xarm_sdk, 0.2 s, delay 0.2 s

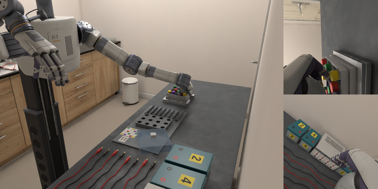R 444 -375 422, 0 0 -100, 100 0 0, 96, tips 15 -12 123, 21 106 124, 4 106 125, -13 107 122, -28 104 102. L 587 493 76, -61 39 -69, -51 -86 -3, 8, tips 15 -30 124, 15 -62 126, 7 -44 66, -10 -42 59, -22 -41 53. Base. Camera 985 -832 632, -42 82 -38, 89 45 -1
right.set_servo_cartesian([443.9, -375.4, 422.4, -180.0, 0.0, 90.0])
right.set_gripper_position(850)
right.move_thumb(15.0, -12.0, 123.1)
right.move_index(21.1, 105.6, 124.2)
right.move_middle(4.0, 106.3, 125.3)
right.move_ring(-12.5, 106.7, 121.6)
right.move_little(-28.1, 104.4, 102.2)
left.set_servo_cartesian([587.3, 492.9, 76.4, -177.4, 46.5, -29.1])
left.set_gripper_position(70)
left.move_thumb(15.4, -29.8, 124.2)
left.move_index(15.4, -61.6, 126.0)
left.move_middle(6.8, -43.9, 65.8)
left.move_ring(-9.7, -41.6, 58.6)
left.move_little(-21.7, -41.0, 53.3)
base.move(0.0, 0.0, 0.0)

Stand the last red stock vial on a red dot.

left.set_servo_cartesian([587.6, 492.7, 78.3, -177.4, 46.4, -29.1])
left.set_gripper_position(132)
left.move_thumb(15.2, -24.0, 124.5)
left.move_index(15.2, -67.3, 126.3)
left.move_middle(6.7, -43.8, 66.4)
left.move_ring(-9.7, -41.7, 58.3)
left.move_little(-21.3, -40.6, 53.6)
